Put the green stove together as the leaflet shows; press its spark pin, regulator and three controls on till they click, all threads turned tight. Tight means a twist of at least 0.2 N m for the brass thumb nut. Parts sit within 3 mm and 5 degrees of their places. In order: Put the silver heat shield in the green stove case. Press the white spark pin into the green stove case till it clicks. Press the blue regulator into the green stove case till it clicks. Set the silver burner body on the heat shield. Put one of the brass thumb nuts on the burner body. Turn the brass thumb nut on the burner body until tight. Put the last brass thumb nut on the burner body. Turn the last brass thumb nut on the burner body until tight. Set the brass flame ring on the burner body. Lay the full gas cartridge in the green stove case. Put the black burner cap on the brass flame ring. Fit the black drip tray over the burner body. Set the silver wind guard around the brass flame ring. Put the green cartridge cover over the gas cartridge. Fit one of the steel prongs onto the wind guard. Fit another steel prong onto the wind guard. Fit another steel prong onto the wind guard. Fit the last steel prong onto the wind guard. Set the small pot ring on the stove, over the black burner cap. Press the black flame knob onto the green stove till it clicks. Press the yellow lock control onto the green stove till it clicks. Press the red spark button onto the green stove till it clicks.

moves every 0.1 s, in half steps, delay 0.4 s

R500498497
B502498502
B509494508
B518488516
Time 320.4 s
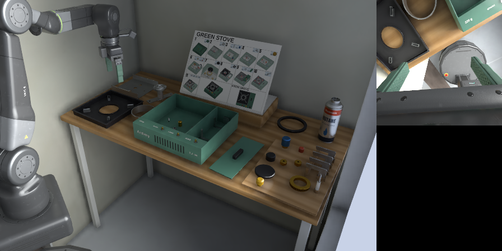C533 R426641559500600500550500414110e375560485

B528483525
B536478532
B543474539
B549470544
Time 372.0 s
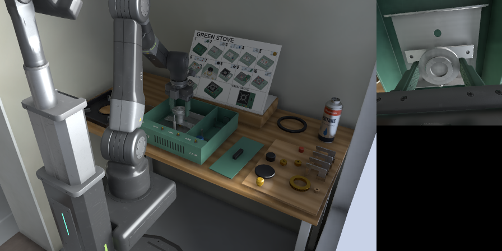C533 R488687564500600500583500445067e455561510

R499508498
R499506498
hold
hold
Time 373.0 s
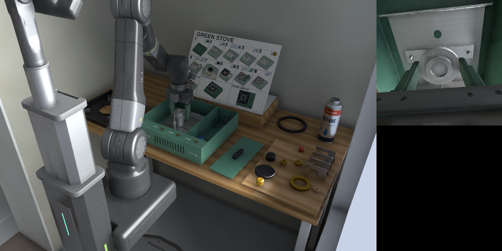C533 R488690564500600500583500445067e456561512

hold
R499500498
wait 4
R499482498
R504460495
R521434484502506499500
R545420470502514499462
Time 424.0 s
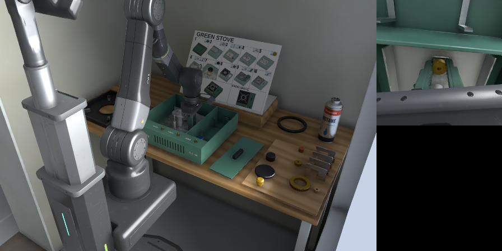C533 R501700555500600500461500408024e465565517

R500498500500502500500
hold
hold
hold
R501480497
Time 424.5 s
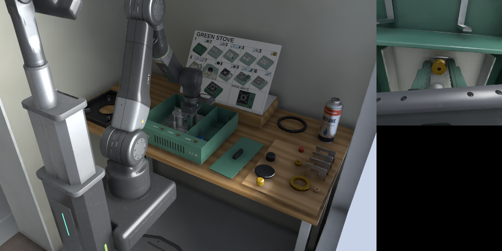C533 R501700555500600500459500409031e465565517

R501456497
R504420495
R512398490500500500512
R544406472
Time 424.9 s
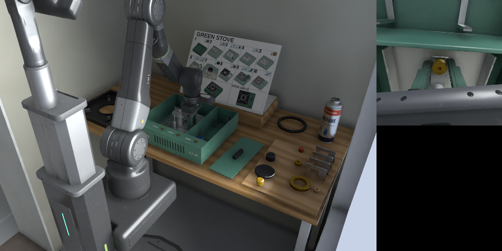C533 R501699555500600500459500409031e465564516

R576436452
R598472438
R607500433
R612514430
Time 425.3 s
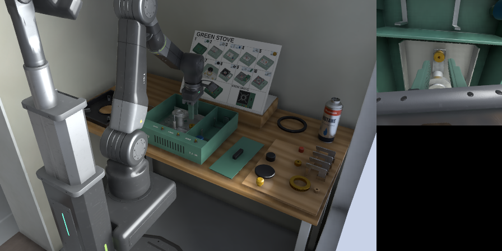C533 R505680553500600500459500409031e460559502

R612516430
R612516430
R612516430
R612514430
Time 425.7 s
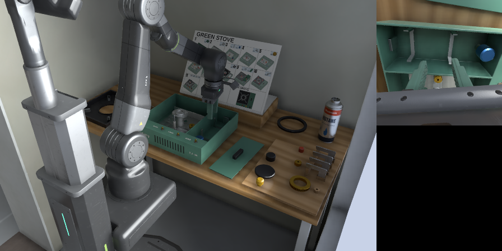C533 R527678539500600500459500409043e468560500

R612514430
R610516431
R610516431
R610516431
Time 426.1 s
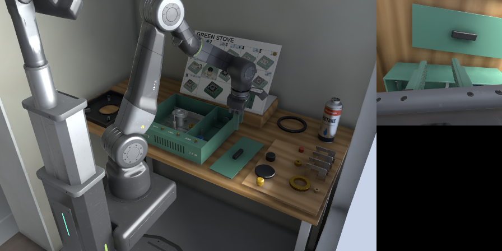C533 R551681525499600500459500409043e483564500

R608514432
R607514433
R600512437
R575508450
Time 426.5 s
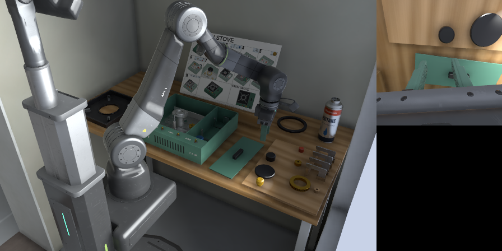C533 R575684510499600500459500409043e500572497

R546504469
R519500486
R504500495
hold
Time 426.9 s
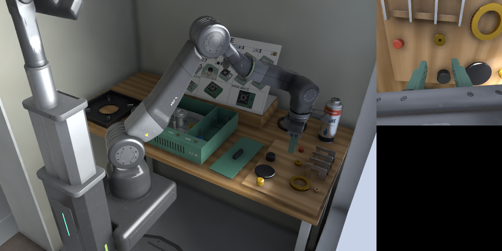C533 R595687497499600500459500409043e515582493

hold
hold
hold
hold
R497496502
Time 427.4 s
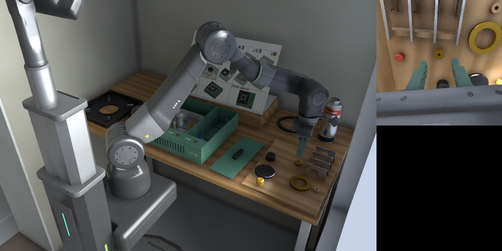C533 R598687495500600500459500409043e517584492

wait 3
R497518499502498499500
R497536499
R498550497
R499550498500500500500
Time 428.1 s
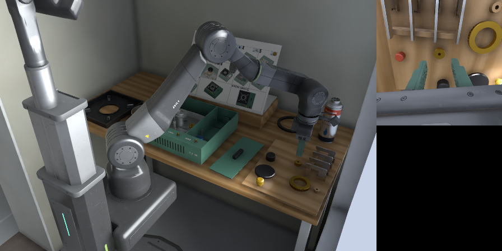C533 R598687496500600500459500409043e517583493

R497548499
R497538499
R497520499
hold
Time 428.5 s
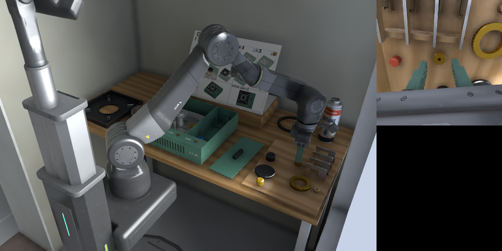C533 R598697495500600500460500408043e520587493

hold
R497498499500500500475
hold
hold
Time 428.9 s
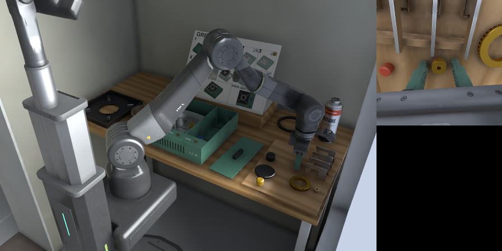C533 R598702495500600500460500408043e522589494

hold
hold
hold
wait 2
R497478499500500500490
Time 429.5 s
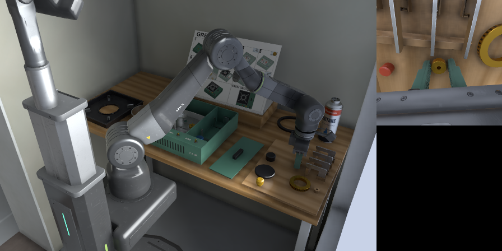C533 R598702495500600500460500408025e522589494

R494456501
R473432517500496500500
R446426534500492500500
R416440550500488500500
R397466562500484500500
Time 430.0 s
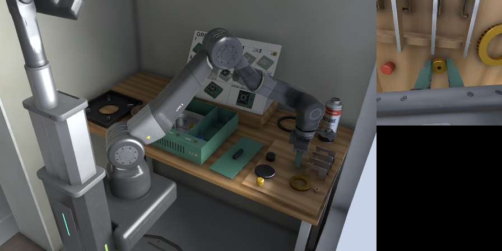C533 R598698496500600500460500408025e521587493

R387480569500482500500
R385480570501484502500
R387480569501484502500
R387480569501482502500
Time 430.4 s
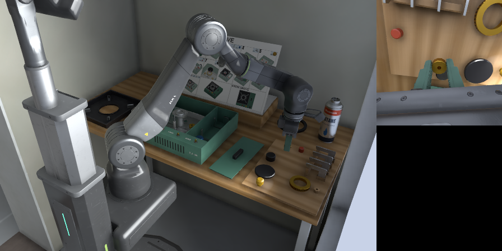C533 R582686506500600500468500405025e506575496

R387480569500482500500
R387480569500484500500
R387480569501484502500
R387480569501484502500
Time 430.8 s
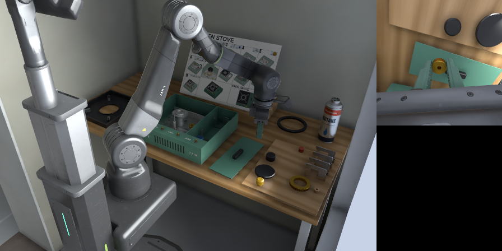C533 R558683520500600500480500402025e488567500

R387480569501484502500
R388480570501482502500
R388480570501482502500
R388482570501484502500
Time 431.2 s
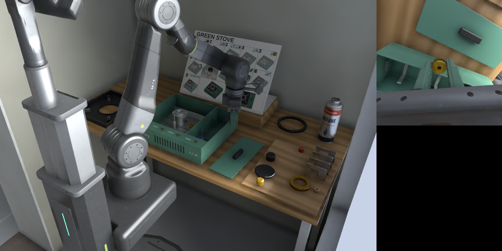C533 R535679535500600500492500400025e472561500

R388482570501484502500
R388480570501484502500
R388480570501482502500
R388484570501482502500
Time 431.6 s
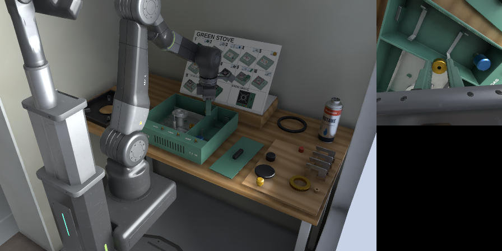C533 R511675550500600500505500400025e460558499

R398504567501484502500
R411532558501488502500
R447574536501492502500
R481602514
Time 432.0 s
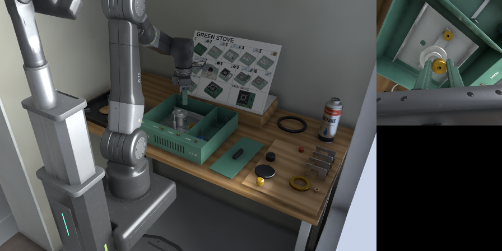C533 R487671564500600500517500402025e452557499

R499592503
R502560499
R501528497
hold
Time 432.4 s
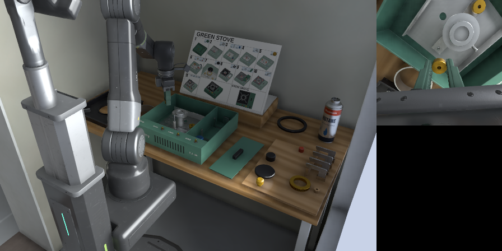C533 R475685572500600500524500403025e450561512

hold
hold
hold
hold
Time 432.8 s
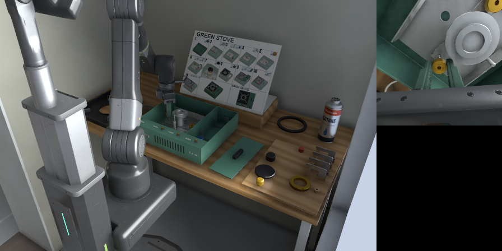C533 R475693572499600500524501403025e451563518

R502500499
R503500498
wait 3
R500500500
R498504501
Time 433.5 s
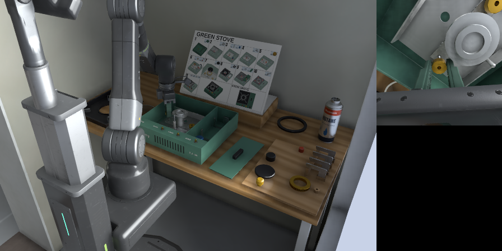C533 R475693572499600500524501403025e451563518

R498508501
R499510498
R501510497
R501510497
R499510498
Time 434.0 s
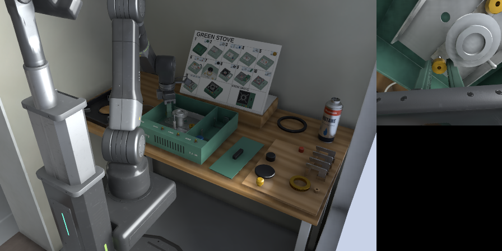C533 R475694573499600500524500403025e451564519

R499510498
R500510500
R502510499
R502506499
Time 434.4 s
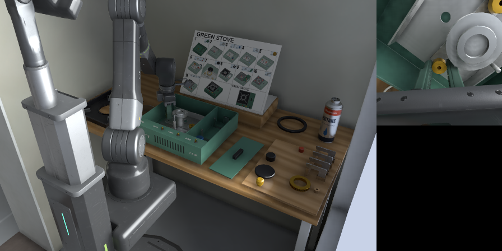C533 R475697572499600500524500403025e452565521

R501502497
hold
hold
R501502497499546498500
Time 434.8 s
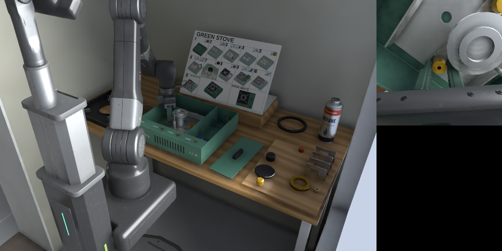C533 R475699573499600500524500403025e452566523

R499502498499590498500
R499502498500608500500
R501502497500610500500
R501502497500612500500
R501502497500610500500
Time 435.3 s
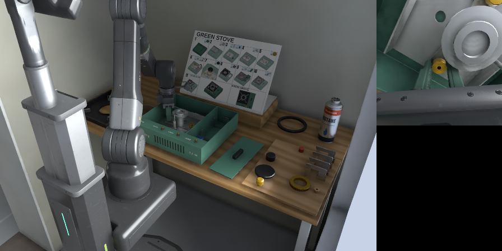C533 R475699573500600500492500400025e452566523

R499502498500610500500
R499502498498604501510
R499502498498570501504
R499502498500526500500
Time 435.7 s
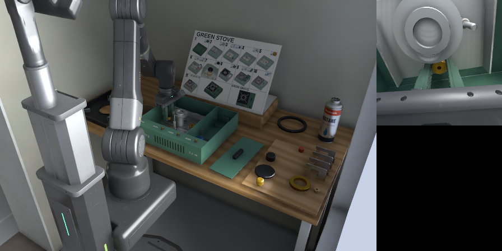C533 R475699573500600500423500436025e452566523

R501502497500466500500
R501502497500418500500
R499500498500396500500
R499498498500392500500
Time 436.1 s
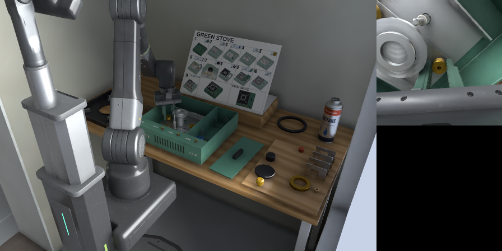C533 R475699573500600500402500481025e452566523

R499498498500390500500
R501500497500390500500
R502500499500390500500
R502498499500398500492
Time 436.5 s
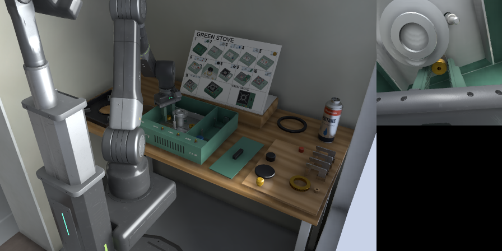C533 R475699573500600500436500423029e452566523

R499498498501432502500
R499498498500476500500
R499500498500536500500
R499500498500582500500
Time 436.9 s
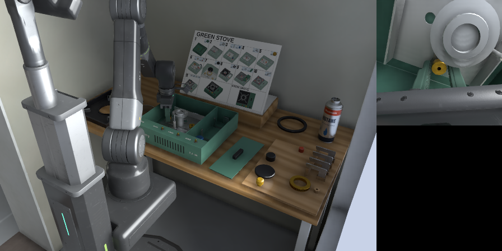C533 R475699573501600500509500400029e452566523

R499500498500606500500
R499500498500610500494
R499500498500610500500
R499500498500610500500
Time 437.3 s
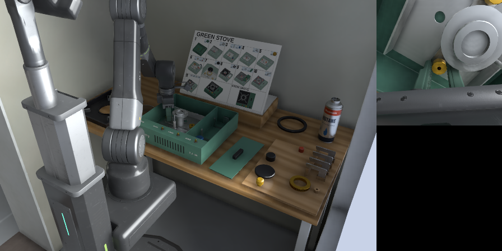C533 R475699573500600500492500400025e452566523

R499500498500608500500
R499500498500602500510
R499500498500570500503
R499500498500524500500
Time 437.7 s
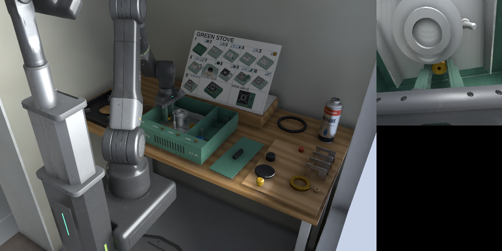C533 R475699573500600500423500437025e452566523

R499500498500464500500
R502498499500416500500
R502498499501396502500
R501498497501392502500
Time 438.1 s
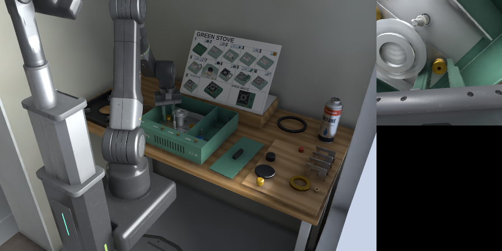C533 R475699573500600500402500481033e452566523

R499498498500390500500
R499500498500390500500
R500500500500390500500
R502500499500398500493
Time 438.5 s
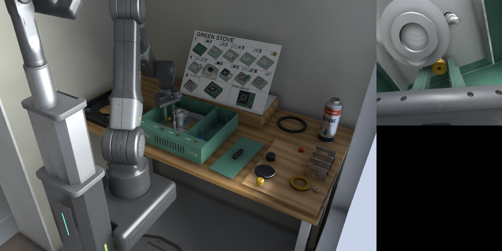C533 R475699573500600500436500423028e452566523

R501498497500432500500
R499498498500476500500
R499498498500536500500
R499498498500584500500
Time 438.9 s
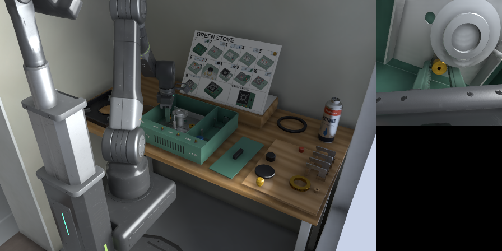C533 R475699573500600500509500400028e452566523

R499498498500606500494
R499498498500608500500
R499498498500608500500
R499498498500610500500
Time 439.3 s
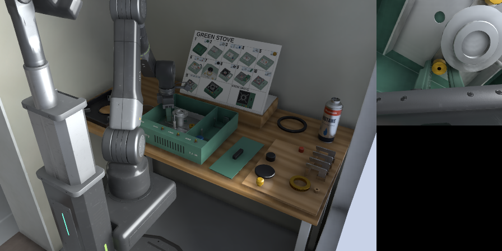C533 R475699573500600500492500400025e452566523

R499498498500610500500
R499498498500602500510
R499498498500568500504
R499498498500524500500
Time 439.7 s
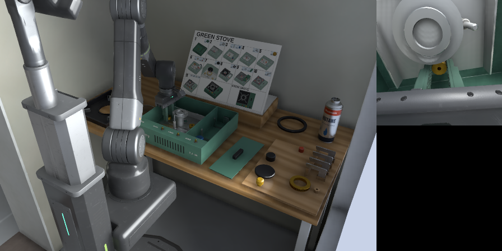C533 R475699573500600500423500436025e452566523

R499498498500466500500
R499498498500418500500
R502498499500394500500
R502500499500390500500
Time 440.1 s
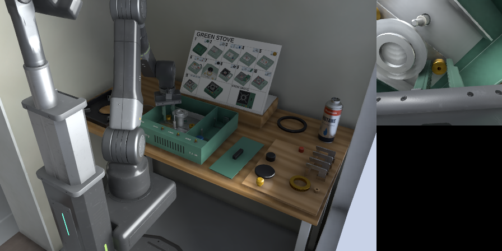C533 R475699573500600500402500481025e452566523

R501500497500390500500
R499498498500390500500
R499498498501392502500
R499500498501398502492
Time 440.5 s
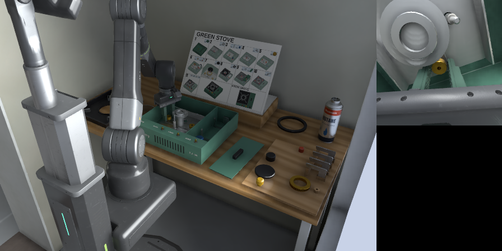C533 R475699573500600500436500423029e452566523

R501500497500432500500
R502500499500468500500
hold
R502500499500498500496
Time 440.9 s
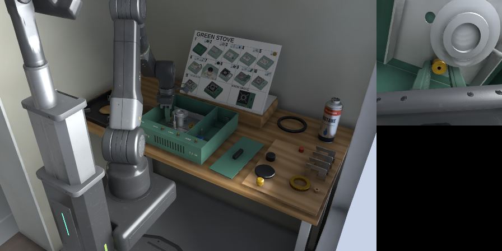C533 R475699573500600500509500400024e452566523

hold
hold
R502500499500546500500
R502500499500590500500
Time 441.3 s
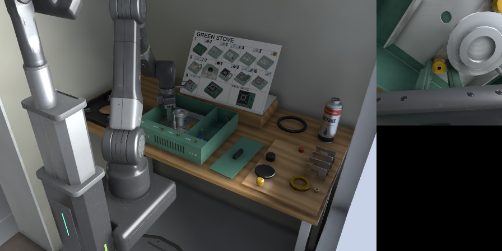C533 R475699573500600500524500403024e452566523

R502500499500608500500
R501500497499610498500
R501500497499612498500
R501500497500612500500
R501500497500610500500
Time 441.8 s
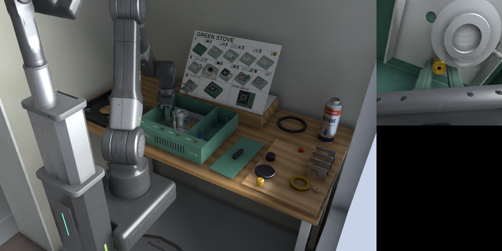C533 R475699573500600500473500404024e452566523

R501500497500602500510
R501500497500568500505
R501500497500524500500
R501500497500466500500
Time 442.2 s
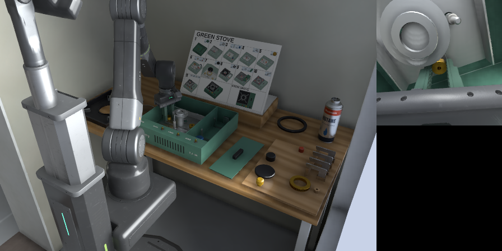C533 R475699573500600500412500453024e452566523

R499498498500418500500
R499498498500394500500
R500498500500390500500
R500498500500390500500
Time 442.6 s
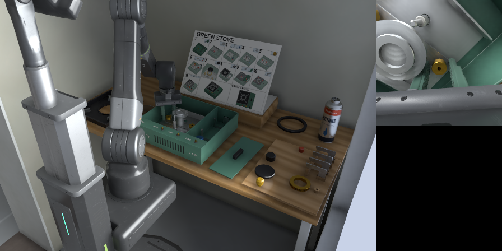C533 R475699572500600500404500471034e452566523

R499498498500390500500
R501500497500390500500
R501500497500398500492
R500500500500432500500
